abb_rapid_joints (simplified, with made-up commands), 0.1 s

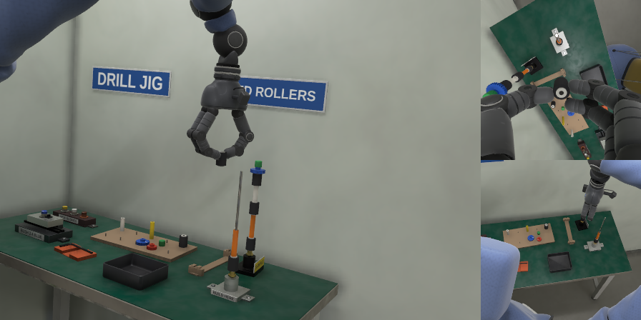R joints 134 28 -116 116 -70 33 -11, 655 -88 299, 0 1 -100, -100 -9 0, 16, tips 0 -20 158, 15 19 160, -15 17 159. Torso joints 555. Camera 221 -1060 441, 44 89 -13, 90 -43 9
MoveAbsJ [134.0,28.2,-115.8,115.6,-70.0,32.6,-10.9], v10, fine, tool0;
g_MoveTo 16.0;
Set_thumb [0.0,-20.4,158.3];
Set_index [15.2,19.1,160.0];
Set_middle [-15.2,16.9,158.9];
Set_torso [554.6];

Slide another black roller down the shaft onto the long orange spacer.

MoveAbsJ [136.0,30.5,-118.1,113.7,-72.0,34.5,-16.8], v300, fine, tool0;
g_MoveTo 12.1;
Set_thumb [0.0,-19.2,157.5];
Set_index [15.2,15.3,158.3];
Set_middle [-15.2,17.1,159.0];
Set_torso [553.7];
